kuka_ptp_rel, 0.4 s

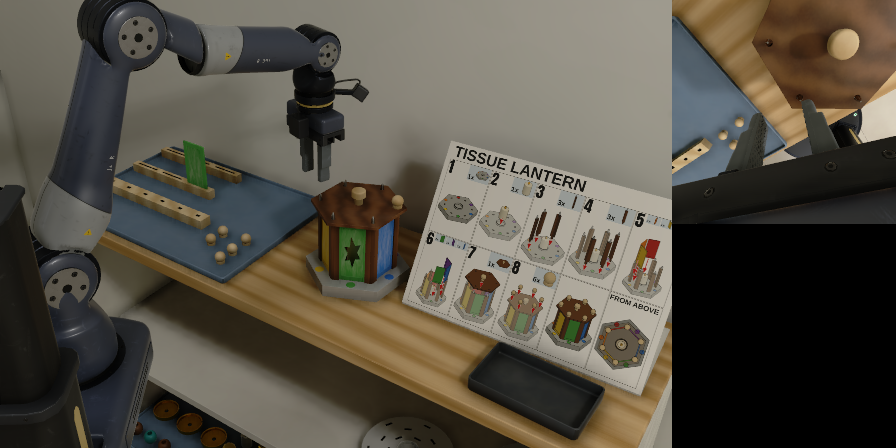R joints 53 31 70 0 78 2, 351 -390 206, 0 0 -100, -82 -57 0, 38. Torso joints 422. Base. Camera -862 -384 842, 85 -3 -53, -3 -100 1

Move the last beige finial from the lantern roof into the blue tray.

PTP_REL {A1 7.91, A2 9.90, A3 -15.75, A4 -0.12, A5 5.90, A6 -2.42}
